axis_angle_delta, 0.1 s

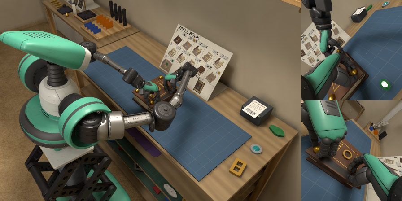R 590 -72 88, 0 0 -100, -8 100 0, 12, tips 15 34 124, 24 60 125, 7 61 125, -10 40 66, -21 39 59. L 457 -73 88, 1 1 -100, -96 28 0, 17, tips 15 -31 124, 24 -63 125, 6 -62 125, -10 -41 58, -21 -41 52. Base. Camera -193 -859 1081, 46 56 -70, 77 -63 0

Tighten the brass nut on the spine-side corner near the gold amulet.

right position: -0.1 -0.1 -0.9; rotation: 0.28 0.95 0.15 0.4; gripper: 1.6; thumb: 0.1 -0.4 0.1; index: 0.0 0.0 0.0; middle: -0.1 0.0 0.0; ring: 0.0 0.1 0.0; little: 0.0 0.0 -0.1
left position: 0.1 0.0 0.1; rotation: 0.00 0.00 -1.00 6.0; gripper: 0.1; thumb: 0.2 -2.4 -0.9; index: -0.2 1.2 -0.4; middle: 0.0 1.0 -0.4; ring: -0.1 -0.1 -0.1; little: 0.0 -0.1 -0.1
base: 0.0 0.0 0.0
